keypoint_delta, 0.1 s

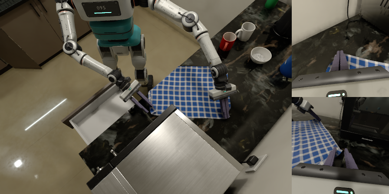R -67 950 402, 68 47 -56, -63 0 -77, 34. L 354 967 348, 21 72 -66, -95 0 -31, 2. Camera 1900, -8 89 44, 100 9 0

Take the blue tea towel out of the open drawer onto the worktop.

R475475501499502497498502498 L503501501505498500496498497
